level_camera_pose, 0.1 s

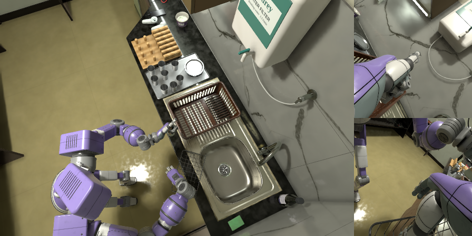R -52 1321 112, 1 100 1, -61 0 79, 82, tips 15 -2 124, 21 95 126, 4 96 125, -12 96 122. L -3 1153 352, 97 -5 -23, -23 5 -97, 0, tips 65 -95 80, 22 -40 60, 5 -39 60, -12 -37 51. Base. Camera 2293, -2 94 35, 100 2 0
R487830278501600501439500579082t500500500i500500500m500500500r500500500 L499788338597495477477505403000t500500500i500500500m500500500r500500500 B500500500

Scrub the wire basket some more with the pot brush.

R486830275498600501453498588082i500501499 Lt499499500i500497497m500496496r500498498
